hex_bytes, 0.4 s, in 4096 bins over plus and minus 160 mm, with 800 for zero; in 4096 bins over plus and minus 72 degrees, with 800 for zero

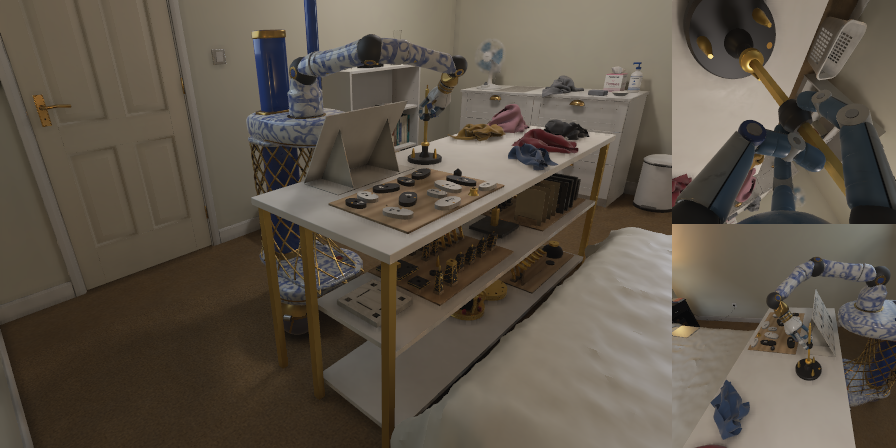R 365 304 1732, -25 79 55, -34 -61 72, 35, tips 0 28 102, 22 10 148, -22 10 148. Base. Camera 1249, -2 40 92, 100 5 0

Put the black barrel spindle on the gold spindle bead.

80B5D9AE7800800800DBE800800800800800800800800800800800800
